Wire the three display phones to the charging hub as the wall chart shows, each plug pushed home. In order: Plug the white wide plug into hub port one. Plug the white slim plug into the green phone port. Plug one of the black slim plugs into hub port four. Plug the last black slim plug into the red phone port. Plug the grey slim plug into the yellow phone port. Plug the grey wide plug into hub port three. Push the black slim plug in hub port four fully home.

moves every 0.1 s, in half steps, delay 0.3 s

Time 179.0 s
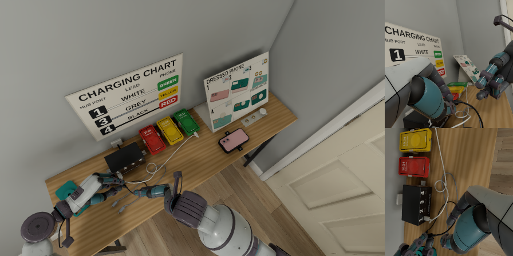C559 R475695292406534508535585539012t522535653i523581655m508554593e603712234 L452695299562571534476558422000t522456654i525431655m509445583e442681156

R454508510506498499500e471490511
R461512498e478494503
R472518491e485500493
R481520485e490504487
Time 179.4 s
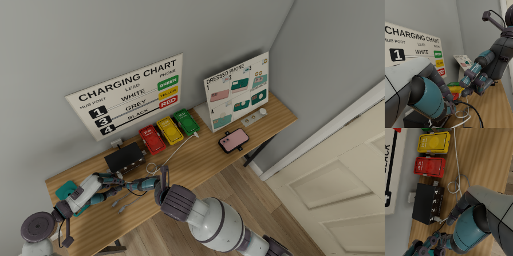C559 R467693299408538507537579549012t522535653i523581655m508554593e596708241 L451695299562571534476558422000t522456654i525431655m509445583e442681156

R489514489
hold
hold
hold
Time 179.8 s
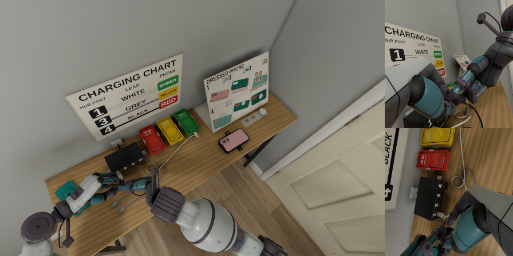C559 R460696298408538507536578550012t522535653i523581655m508554593e592708240 L452695299562571534476558422000t522456654i525431655m509445583e442681155

R502502501500500497500
R502504501t500503500i500499500
Rt500506500i500495500
hold
Rt500505500i500495500
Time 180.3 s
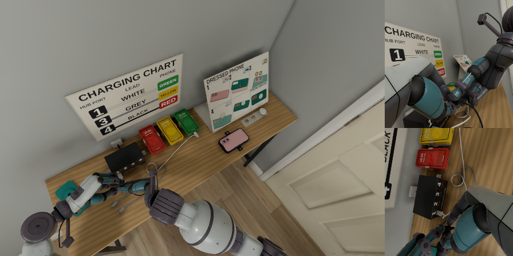C559 R460697297408538507537578550012t522535653i523581655m508554593e592708240 L452695299562571534476558422000t522456654i525431655m509445583e442681156

Rt500505500i501495500
Rt500505500i500499500
Rt500505500i500501500
Rt500501499i500497499
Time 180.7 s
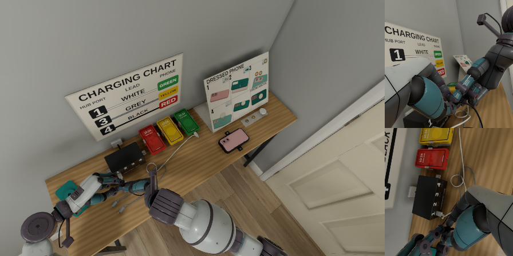C559 R460698297408539507537578550004t522541654i524576655m508554593e592708240 L451695299562571534476558422000t522456654i525431655m509445583e442681155

Rt500504498i501492498m500500499
Rt501508497i502487497m501500496
Rt501511496i502487496
Rm500500496
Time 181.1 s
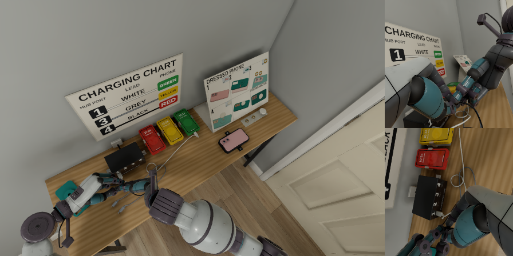C559 R460698297408539507537578550000t522545654i524576655m508554593e592708240 L451695299562571534476558422000t522456654i525431655m509445583e442681156

Rm500500496
Rt501511497m500500496
Rm500500496
Lt501496499i500504499m500500501
